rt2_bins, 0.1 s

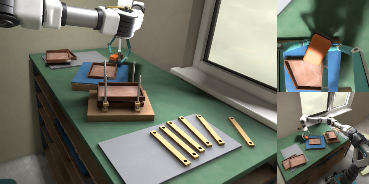R 501 -595 860, -6 7 -100, -65 -76 -1, 37, tips 0 -43 198, 9 13 195, -7 14 195. Base. Camera -731 -481 1290, 88 -17 -44, -15 -98 8

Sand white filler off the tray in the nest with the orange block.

0 135 129 129 128 128 128 224 128 128 128 127 128 127 127 128 128 128 128 128
